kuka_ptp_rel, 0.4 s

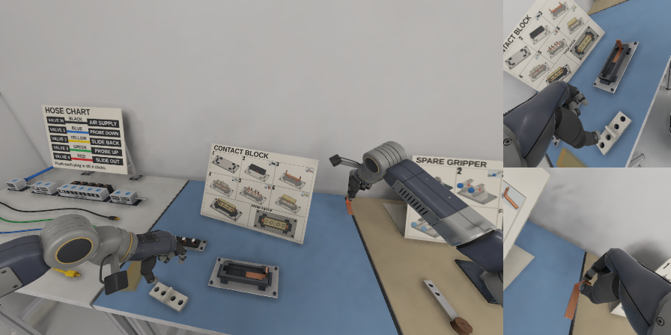R joints 51 82 -69 76 52 -81 41, 617 -361 155, 0 0 -100, 93 -38 0, 0, tips 15 39 124, 17 54 125, 6 45 63, -10 43 56, -22 41 51. L joints 77 96 -93 119 96 -47 -5, 402 200 105, 1 0 -100, -71 71 0, 35, tips 14 -12 124, 15 -81 125, 6 -43 74, -10 -40 66, -21 -39 59. Torso joints 569. Base. Camera 115 -4 574, 86 -2 -51, -3 -100 0

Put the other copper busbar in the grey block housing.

R: PTP_REL {A1 0.29, A2 -0.01, A3 0.08, A4 0.42, A5 0.04, A6 -0.11, A7 0.07}
L: PTP_REL {A1 0.21, A2 0.12, A3 0.12, A4 0.36, A5 -0.07, A6 0.03, A7 0.20}
SET_base({forward -20.4, left -5.1, turn_left 0.71})
